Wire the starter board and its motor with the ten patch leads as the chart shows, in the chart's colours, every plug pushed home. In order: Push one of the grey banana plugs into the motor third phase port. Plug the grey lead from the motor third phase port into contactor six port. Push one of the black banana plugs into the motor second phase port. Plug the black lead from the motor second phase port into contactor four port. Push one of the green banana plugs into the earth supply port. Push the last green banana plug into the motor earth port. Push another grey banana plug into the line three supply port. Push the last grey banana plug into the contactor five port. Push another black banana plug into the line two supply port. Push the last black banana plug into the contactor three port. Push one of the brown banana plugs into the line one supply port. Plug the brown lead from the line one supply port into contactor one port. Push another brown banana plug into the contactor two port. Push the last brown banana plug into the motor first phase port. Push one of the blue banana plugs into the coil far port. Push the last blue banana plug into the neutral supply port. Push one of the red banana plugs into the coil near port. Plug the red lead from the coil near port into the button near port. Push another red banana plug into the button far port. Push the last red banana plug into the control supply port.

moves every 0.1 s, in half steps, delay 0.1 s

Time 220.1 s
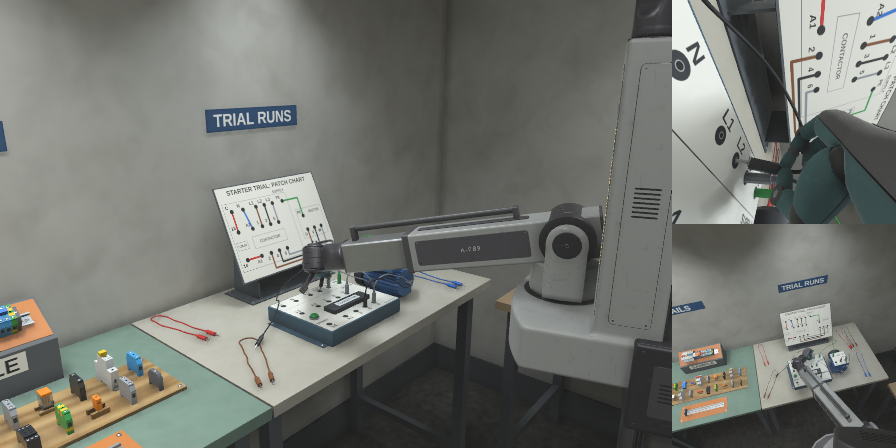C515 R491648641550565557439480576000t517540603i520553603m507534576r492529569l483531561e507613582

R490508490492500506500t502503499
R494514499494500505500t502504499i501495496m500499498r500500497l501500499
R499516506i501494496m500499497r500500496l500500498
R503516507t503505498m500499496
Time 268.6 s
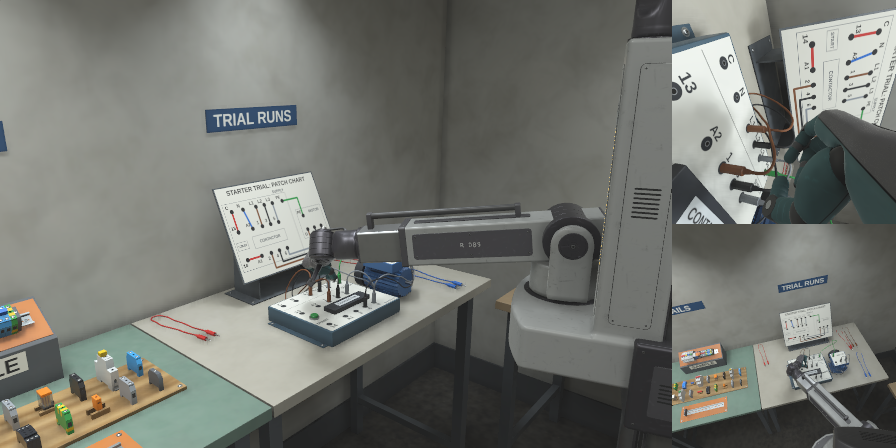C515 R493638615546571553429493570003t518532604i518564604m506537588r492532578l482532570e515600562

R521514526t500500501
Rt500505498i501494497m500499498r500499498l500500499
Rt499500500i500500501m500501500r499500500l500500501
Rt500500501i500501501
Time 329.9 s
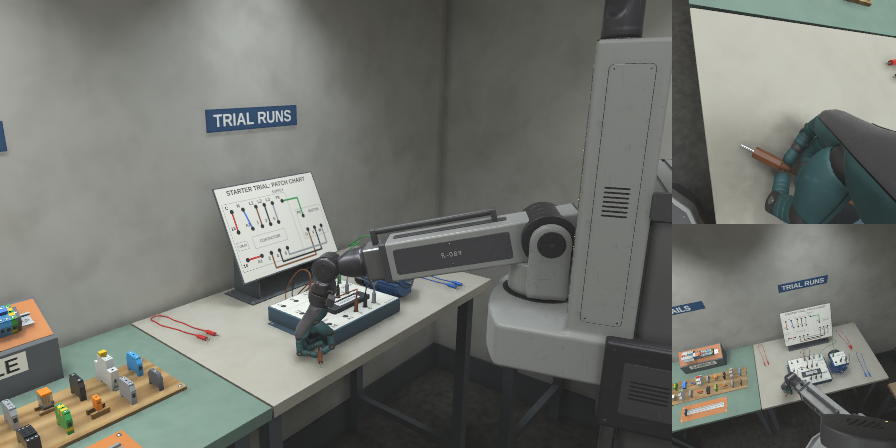C515 R489670555541591496409541501000t518535604i519561604m506537586r492532578l482532570e518608554

Rt500502500i501495499
Rt500502500i500495499
Rt500502500i500496499
Rt500503499i501495498
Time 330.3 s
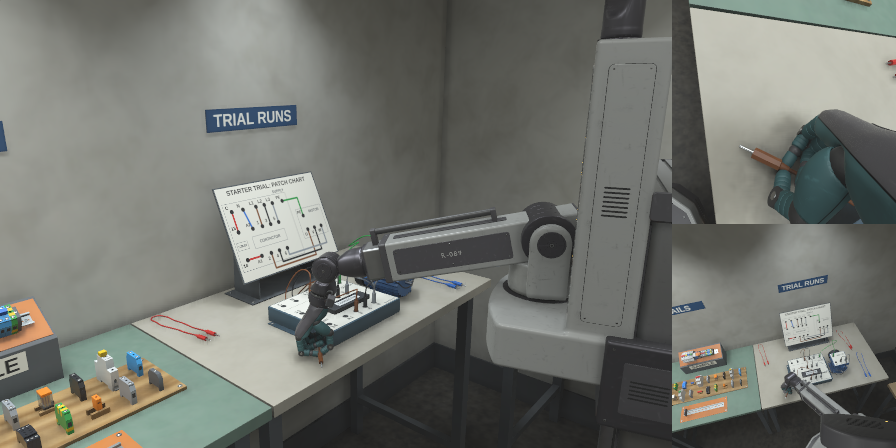C515 R489670555541591496409541501000t518539604i520555603m506537586r492532578l482532570e518608554

Ri501495498
Rt500503500
Rt500501499i500497498
Rt500504497i501495496m500498496r500499496l501499497
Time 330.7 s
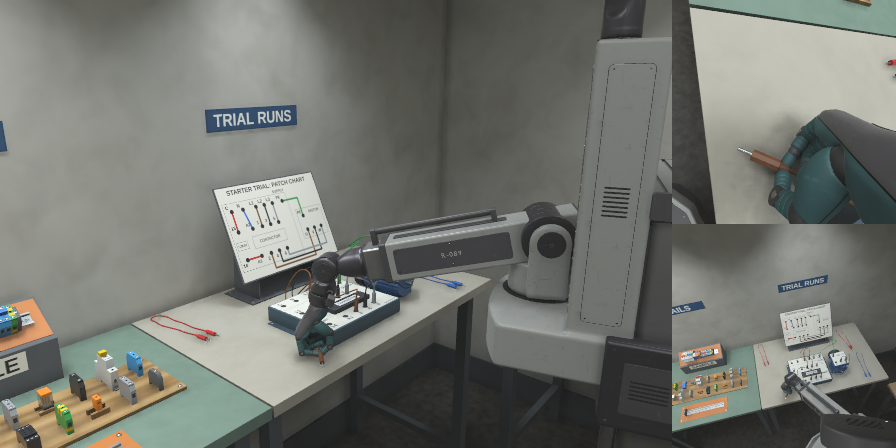C515 R489670555541591496409541501000t518539605i520554604m506537586r492532578l482532570e518608554

Rt500503497i501496496
R500494503t500503498i501496497m500498496r500499496l502499496
R500488503m500498496r500499496l502500496
R500480503m500498496r500499496l501500497
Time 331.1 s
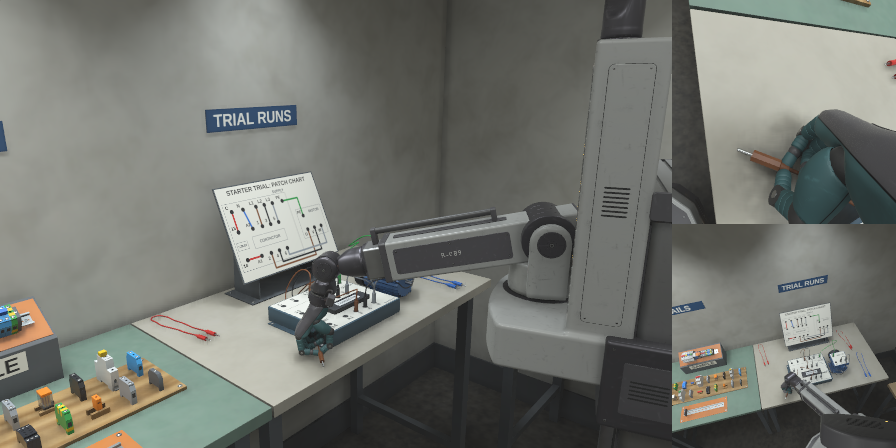C515 R489669555541591496409541501000t518539603i520553603m506535582r492531574l483531566e518608554

R500476503m500499496r500499496l501500497
R498474501m500500497r500499496
R498474501
R501484502r500500497
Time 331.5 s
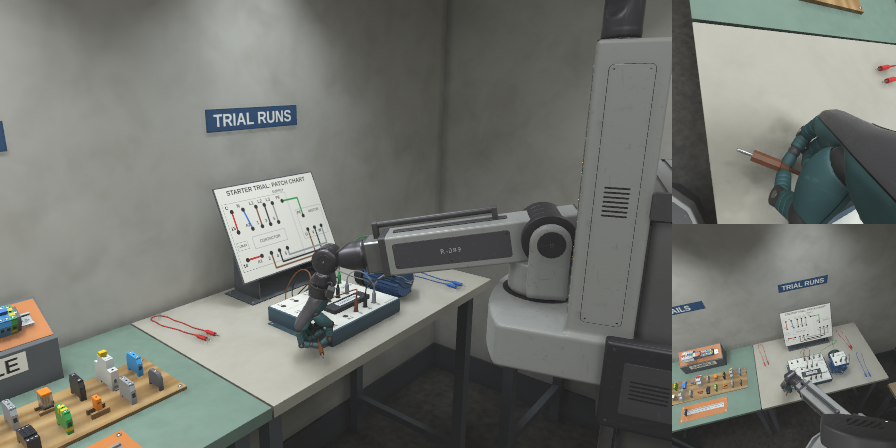C515 R489664555541591496409541501000t518539604i520553603m507533578r492530570l483531562e518604554

Rm500500499
hold
hold
R498470507
R500440516503502500500
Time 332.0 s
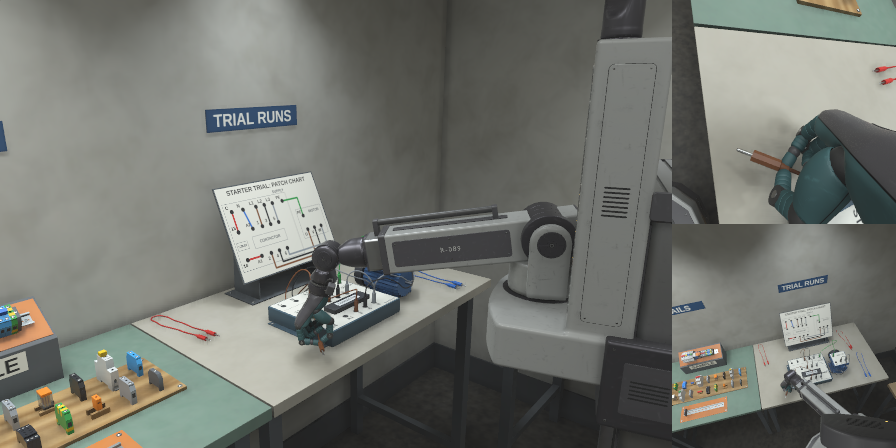C515 R490663555541591496409541501000t518539604i520553603m507534577r492530569l483531562e518602554

R508420532509510495500
R515408547515520493500t500504498m500500499l501500500
R521400558522528490500i500495497m500499498r500500497l501500499
R529398564530536486500t500505498i501495497m500499496r500499496l501500498
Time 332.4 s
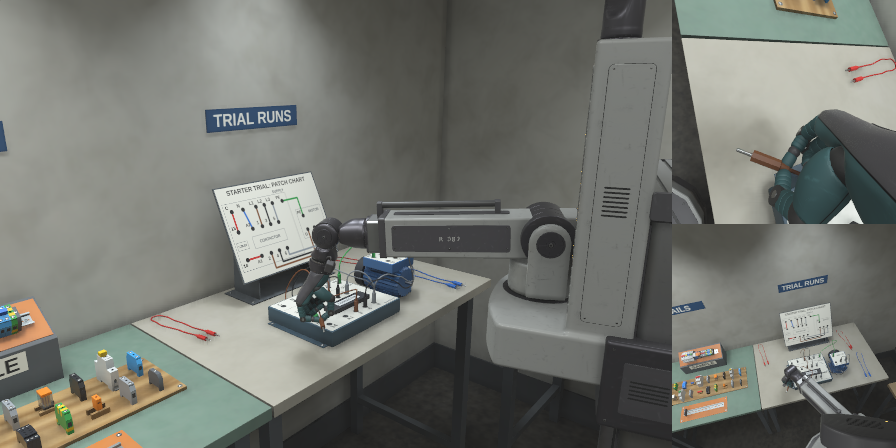C515 R491647561543590498410543510000t518539604i520553603m507534577r492530569l483531562e519589556

R535402569531540485500t500505497i501494496m500499496l501500497
R540406575534540485500t500506497m500500496r499500496
R545412582534540485500i501494496l500500498
R549418586533540484500m500500498r499500497
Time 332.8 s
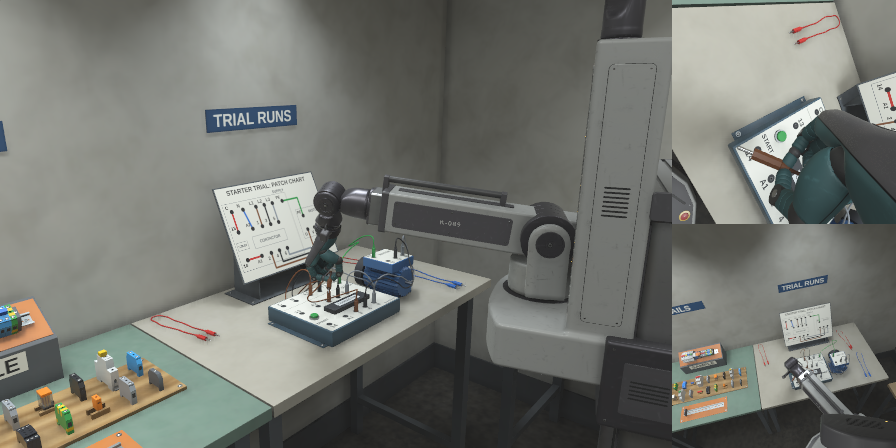C515 R499625575551586505422544544000t518540603i520552602m507533572r492529566l483531558e520573557

R553426591533540484500
R555434597533542484500t500506497r500500498
R558446600533540484500
R560456606535540482500
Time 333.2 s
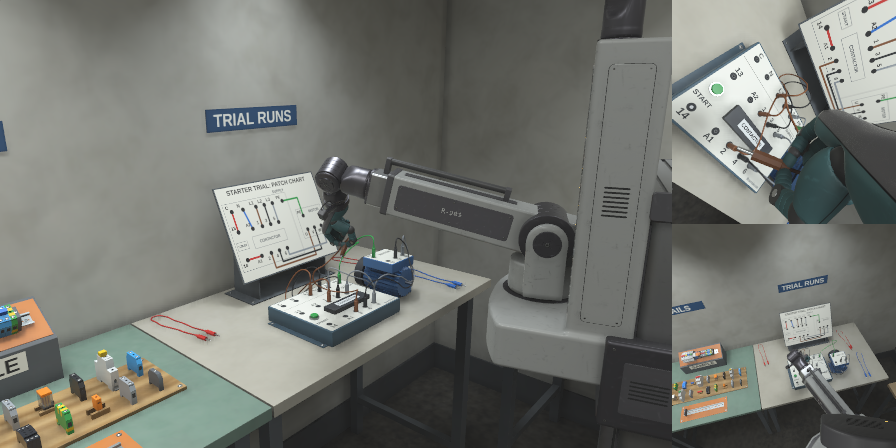C515 R511609594561579507444537574000t518540603i520552602m507533570r492529564l482531557e521563564

R562468609536540484500
R565480609534540485500
R570500608533540484500
R573520606533540484500
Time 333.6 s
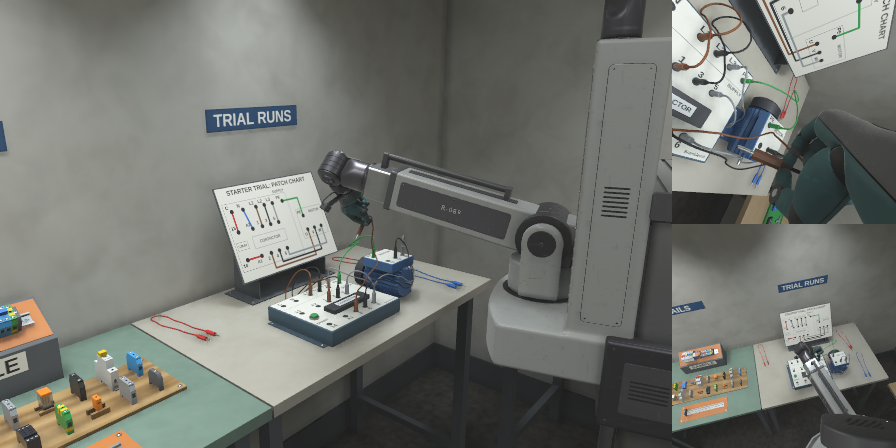C515 R525601616571571505473521594000t518540603i520552602m507533570r492529564l482531557e521563578

R572542596534540485500
R569560586533536486500
R558568572524526488500
R544568554517516492500
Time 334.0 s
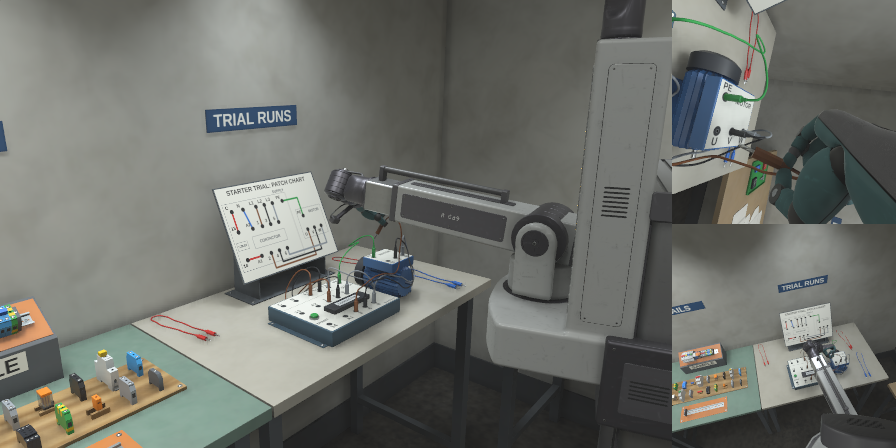C515 R540608636578563498503499600000t518540603i520552602m507533570r492529564l482531557e523577595

R528564534509508495500
R514556517
R506534508
R503514503501500502500i501495497
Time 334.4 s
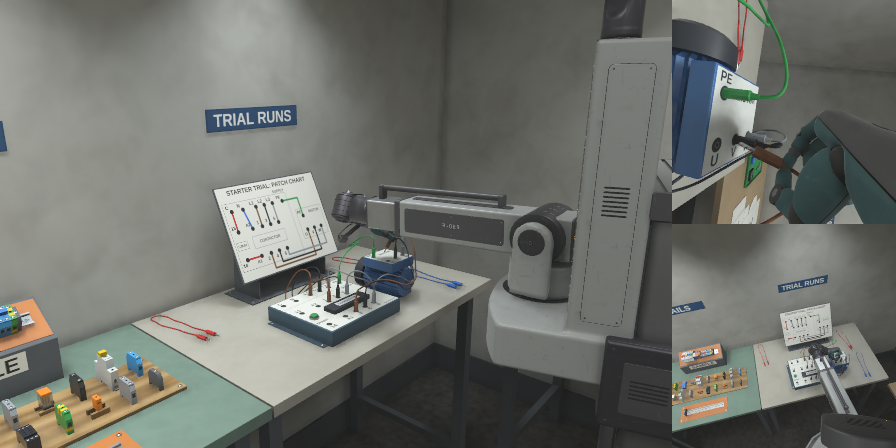C515 R547621644580560496511492599000t518540603i520552602m507533570r492529564l482531557e526590602

R498502501t500504498i501496497m500500499
R498500501500500500500t500502499i500497498m500500501l501500501
Rm500500503r500501501l501500503
Rm500500505r500501502l501500504
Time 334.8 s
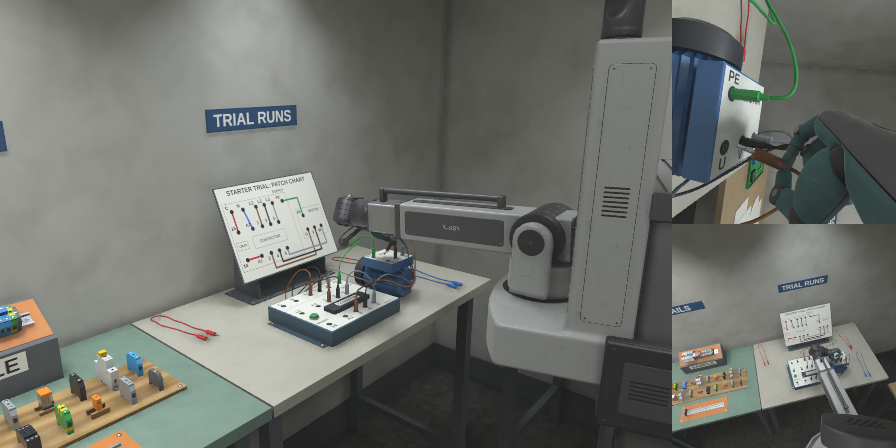C515 R548623644580560496511491599000t518540603i521552602m507533570r492529564l483531557e526592602

Rr499500502
Rm500501503r499500502l501501503
hold
hold
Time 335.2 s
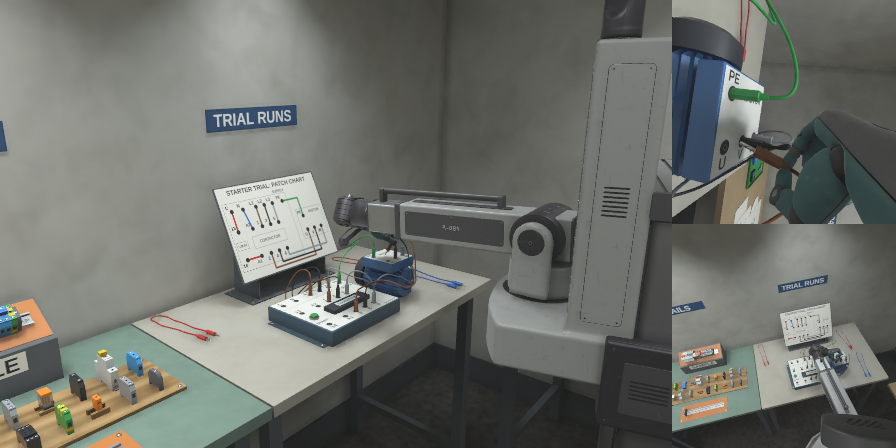C515 R548623644580560496511491599000t518540603i520552602m507533575r492529567l483531560e526592602

Rm500500501l501500502
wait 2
R503506500
R509510498
R510512497497500500500
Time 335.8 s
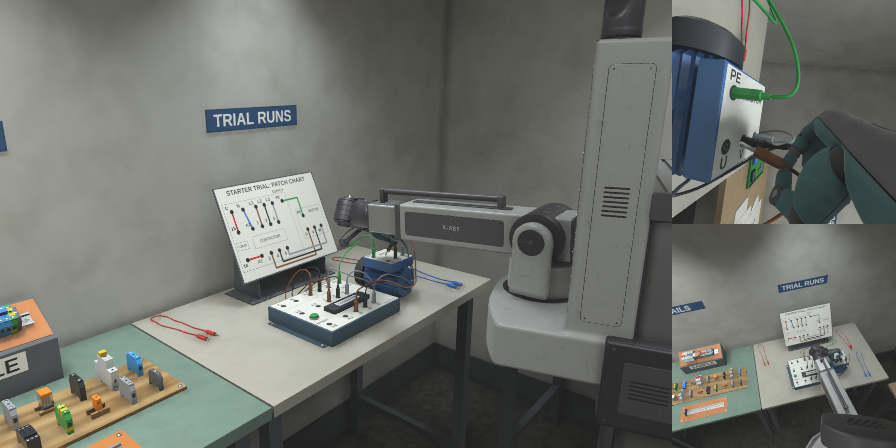C515 R548624644580560496511491599000t518540603i520552602m507533576r492530569l483531562e526592602

R509512498
R506508501
hold
hold
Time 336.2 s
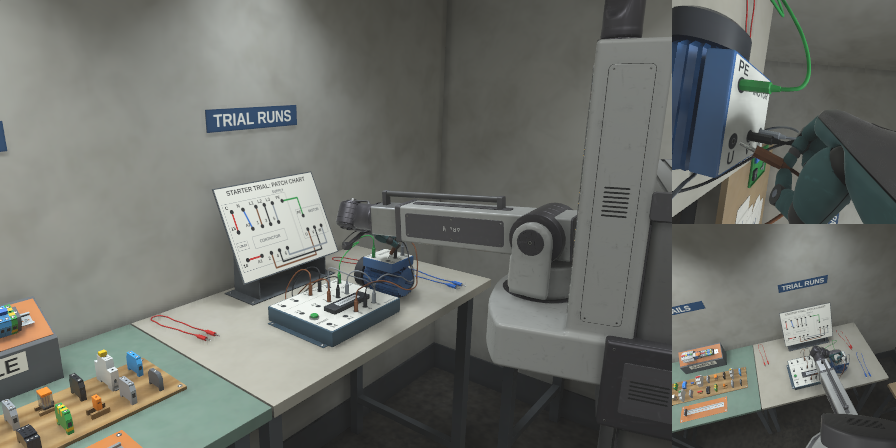C515 R550626644580560496511493599000t518540603i520552602m507533576r492530569l483531562e528594602

hold
R498506501
R498510501501502502500
R498510501
R498508501
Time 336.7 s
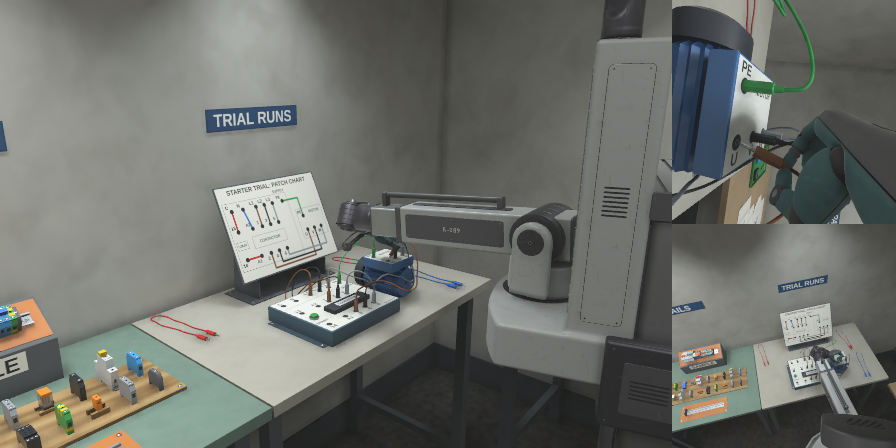C515 R550627644579561495512492599000t518540603i520552602m507533576r492530569l483531562e528594602

R498508501
R496506501498500501500
R491502502499500506500
R486498501500500510500
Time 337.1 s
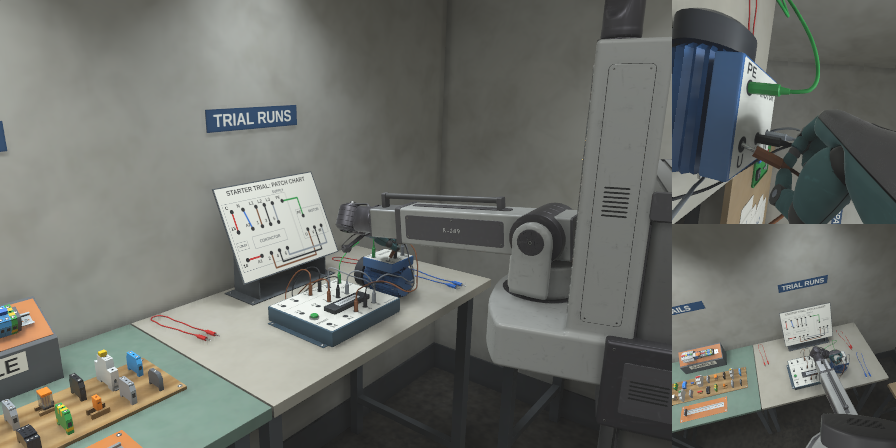C515 R550628644579561495512493599000t518540603i520552602m507533576r492530569l483531562e528595602

R481498502500500513500
R478500502500500513500
R480504504502500512500t501504499m500500499r500500498l501500500
R481508502500500510500t501504498i501496497m500500498r500500496l501500499
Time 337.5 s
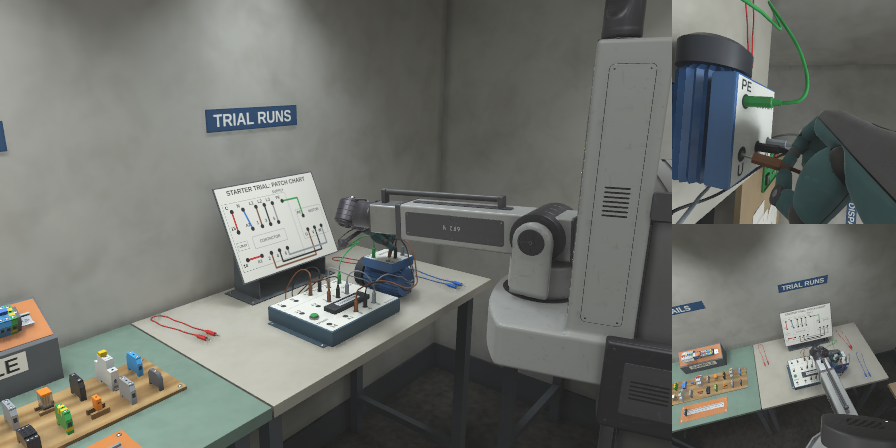C515 R546628644573568495513493599000t517540603i520552602m507533576r492530569l483531562e527592602

R488512502501500507500t501505498i501495497m500500496l501500498
R494516502m500499496r500500496l501500497
R498514501t501506497i501494496m500499496r500500496
R498510501
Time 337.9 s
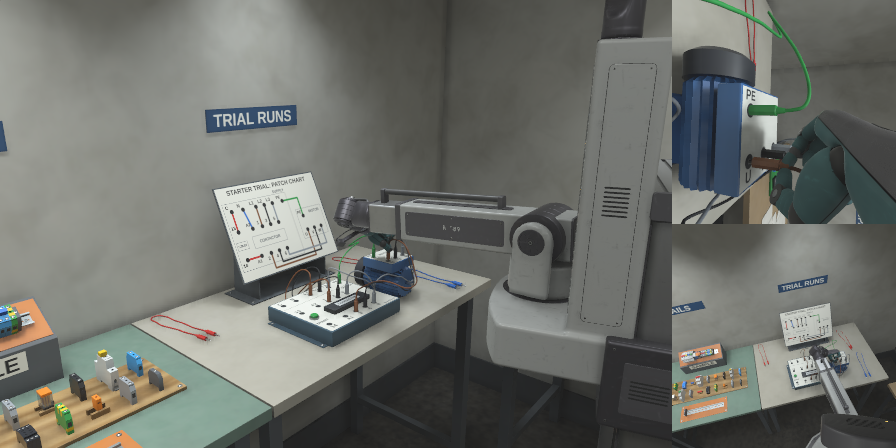C515 R544629644570571496513493599000t517540603i520552602m507533572r492529566l483531558e527592602

hold
Rl501500500
hold
R496508498i499495498
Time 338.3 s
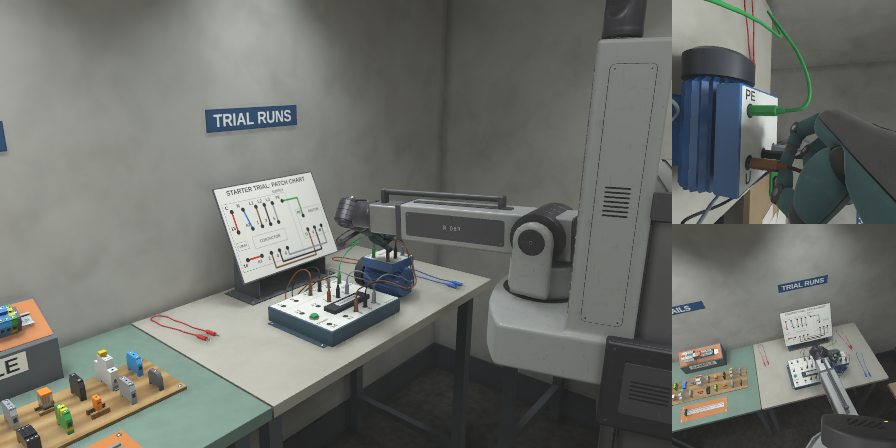C515 R544630644570572496513492599000t517542602i522552601m507532570r492529564l483530557e527592602

hold
hold
R493514498t502509495i500491495m500501502l501501501
R492518496t502514490i500487491
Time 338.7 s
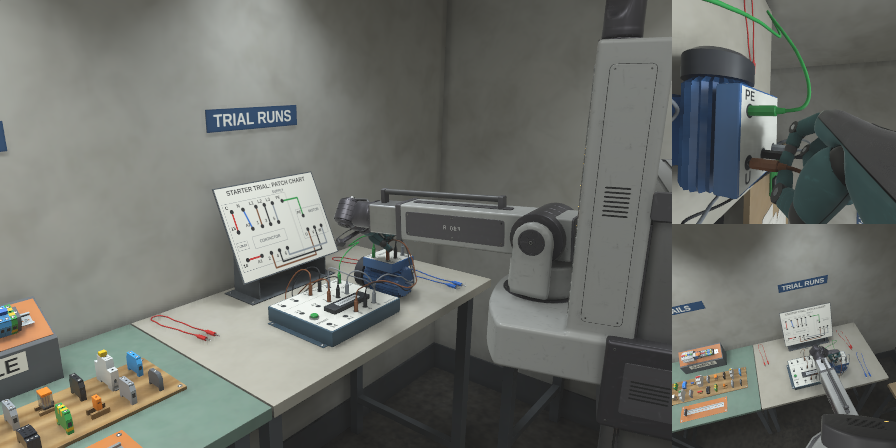C515 R544630644570572496514492599000t517542603i522552601m507532570r492529564l483530557e527592602

R492522496t503515489i501487490m500500501
R495526497t504515490i503487490
R496530498m500500499l501500500
R494532499t504514491
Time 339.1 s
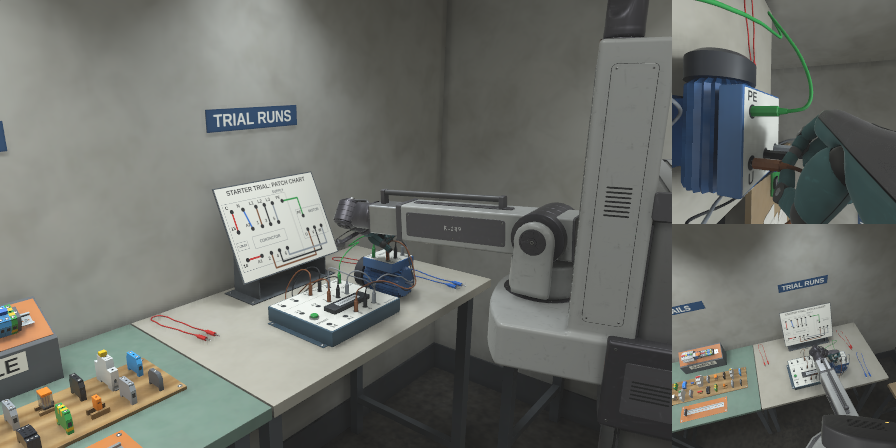C515 R544630644569572496514492599000t516543601i520552600m507532571r492529564l483531557e526593602

R494532499i503486491
R497502503500500500500
hold
R497506503
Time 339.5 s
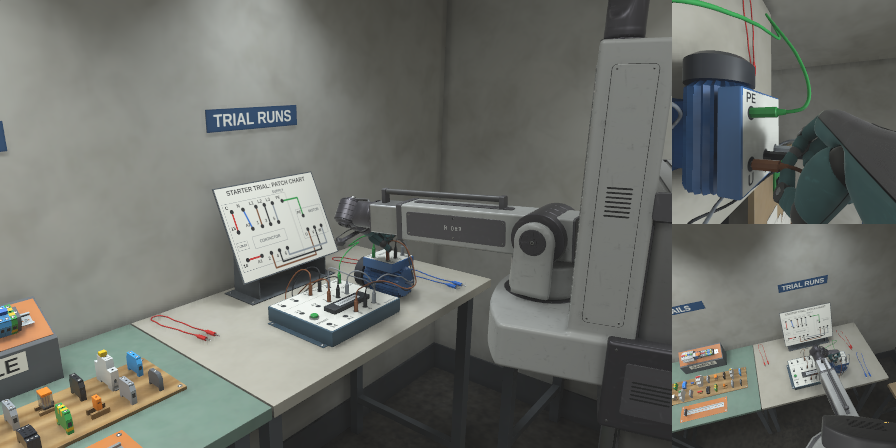C515 R544630644567574497514492599000t516543602i520552601m507533570r492529564l483531557e527592602

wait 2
R497506500
R497504500t504511493i503489492m500500502r499499500l500500502
R497502500t503502498i501498498m500500503r499499505l501499505
R497504500496498495500t501492503i498509503m500500511r500499508l500500509
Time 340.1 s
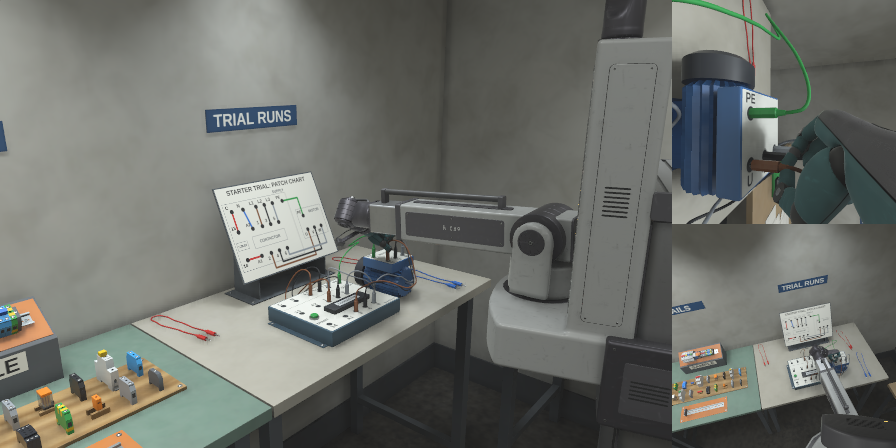C515 R544630644568573497514492599000t516543602i520552601m507533571r492529565l482531558e527592602

R496506498495498491500t502495503i500500501m499504516r499503512l500502512
R494506499t501502501i499501501
Rt501502499m499503507
Rt501505497i501496498m500501501r500500499l501500500
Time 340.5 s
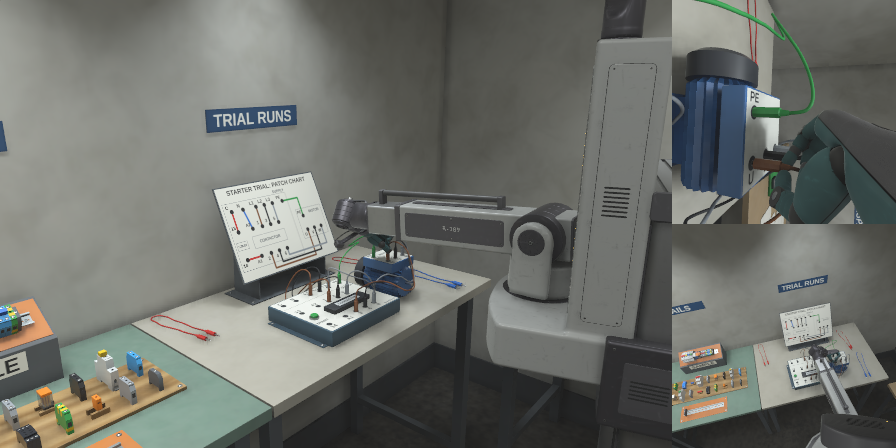C515 R543630644571570496513493599000t517539605i519556603m506535584r491531578l482532569e526593602

Rm500500498r500499496l501500498
hold
Ri500495497m500499498r500499496l501500498
Rt501505497m500499498r500499496l501500498
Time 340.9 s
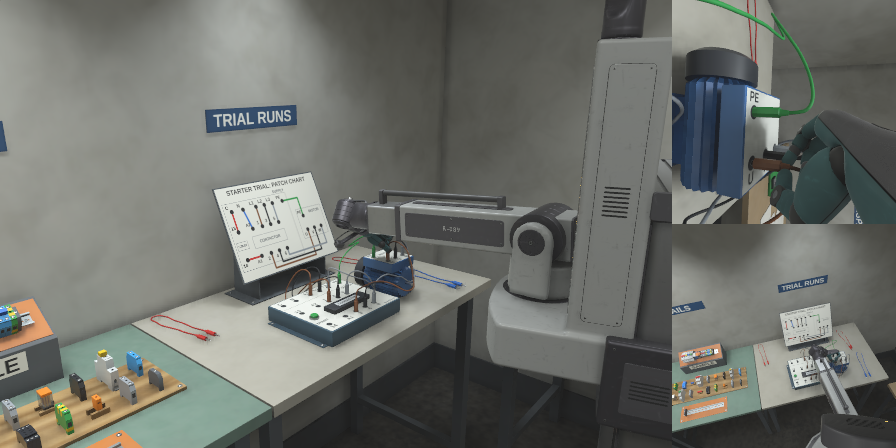C515 R543630644571570496513493599000t517540604i520555603m506535582r491531575l482532567e526593602

Ri501494497
Rt502506497i501494497m500500498r500499497l501500499
hold
Rt502507496i501493496m500500498r500500497l501500499
hold
